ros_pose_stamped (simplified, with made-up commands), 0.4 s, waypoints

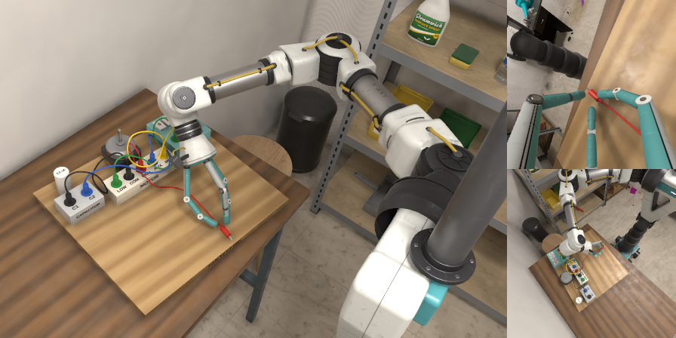R 410 -96 876, -67 21 -71, 68 -21 -71, 25, tips 0 -19 200, 17 9 200, -17 10 200. Camera 64 488 1807, 30 -60 -74, -81 -57 13
pose: {position: {x: 0.4102, y: -0.0960, z: 0.8759}, orientation: {x: -0.744, y: -0.547, z: 0.225, w: 0.309}}
gripper: {position: 0.0255}
thumb: {thumb_x: 0.0000, thumb_y: -0.0189, thumb_z: 0.1998}
index: {index_x: 0.0166, index_y: 0.0094, index_z: 0.1999}
middle: {middle_x: -0.0167, middle_y: 0.0099, middle_z: 0.1997}

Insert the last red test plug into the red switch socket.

pose: {position: {x: 0.4091, y: -0.0947, z: 0.8567}, orientation: {x: -0.743, y: -0.550, z: 0.227, w: 0.306}}
gripper: {position: 0.0054}
thumb: {thumb_x: 0.0000, thumb_y: -0.0083, thumb_z: 0.1963}
index: {index_x: 0.0037, index_y: 0.0022, index_z: 0.1954}
middle: {middle_x: -0.0043, middle_y: 0.0022, middle_z: 0.1952}
